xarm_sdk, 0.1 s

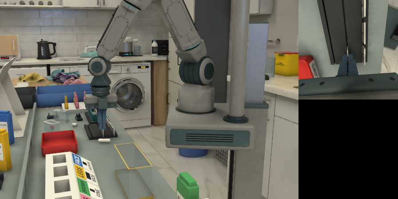R 406 176 38, 0 0 -100, -91 -40 0, 1. Base. Camera 110 1258 381, 11 -97 -21, -99 -11 -1
arm.set_servo_cartesian([406.0, 176.4, 38.0, -179.8, 0.2, -66.1])
arm.set_gripper_position(10)
base.move(0.0, 0.0, 0.0)

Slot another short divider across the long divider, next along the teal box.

arm.set_servo_cartesian([405.9, 175.5, 59.9, -179.8, 0.2, -66.1])
arm.set_gripper_position(2)
